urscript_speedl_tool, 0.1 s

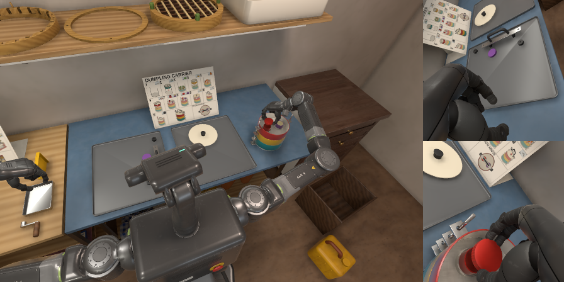R 350 802 799, -1 100 1, -74 -1 68, 40, tips 15 18 124, 24 73 125, 6 73 126, -10 43 56, -22 42 51. L -580 713 351, 0 100 0, -75 0 -66, 18, tips 15 -23 124, 15 -70 125, 6 -44 74, -10 -40 66, -22 -40 59. Base. Camera 985, 4 78 63, 100 -5 0

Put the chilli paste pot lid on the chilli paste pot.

speedl(in_tool([0.003, 0.002, 0.025, 0.00, 0.00, 0.00]), a=5) # right
rq_move(187) # right
set_thumb([0.000, 0.000, 0.000]) # right
set_index([0.000, 0.000, 0.000]) # right
set_middle([0.000, 0.000, 0.000]) # right
set_ring([0.000, 0.000, 0.000]) # right
set_little([0.000, 0.000, 0.000]) # right
speedl(in_tool([0.000, 0.000, 0.000, 0.00, 0.00, 0.00]), a=5) # left
rq_move(207) # left
set_thumb([0.000, 0.000, 0.000]) # left
set_index([0.000, 0.000, 0.000]) # left
set_middle([0.000, 0.000, 0.000]) # left
set_ring([0.000, 0.000, 0.000]) # left
set_little([0.000, 0.000, 0.000]) # left
set_base([0.000, 0.000, 0.00])
